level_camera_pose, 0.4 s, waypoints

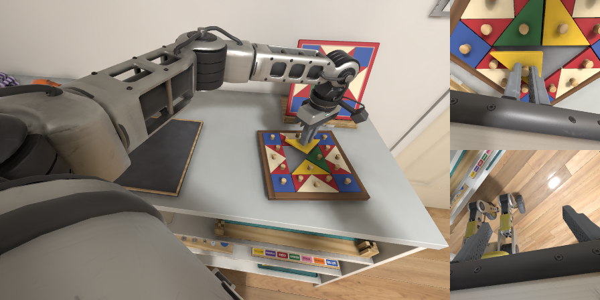R 378 183 -84, 0 100 0, 78 0 -63, 110. L 240 381 392, 0 100 0, -86 0 -52, 12. Base. Head 39 47. Camera 1242, 0 74 68, 100 0 0
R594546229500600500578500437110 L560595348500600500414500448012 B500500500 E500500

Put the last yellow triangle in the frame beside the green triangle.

L560600348500600500414500448000
